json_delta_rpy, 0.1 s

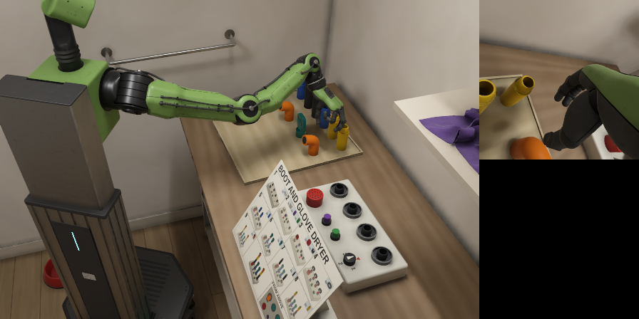R 401 -701 143, -17 7 -98, -32 -95 -1, 54, tips 15 13 124, 24 81 125, 6 82 125, -10 40 66. Base. Camera -973 -753 1187, 72 19 -67, 25 -97 -2

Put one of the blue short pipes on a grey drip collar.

{"arm": {"position": {"x": -0.4, "y": -0.6, "z": 0.7}, "rotation": {"roll": 0.0, "pitch": 0.2, "yaw": -0.2}}, "base": {"forward": 0.0, "left": 0.0, "turn_left": 1.6}}
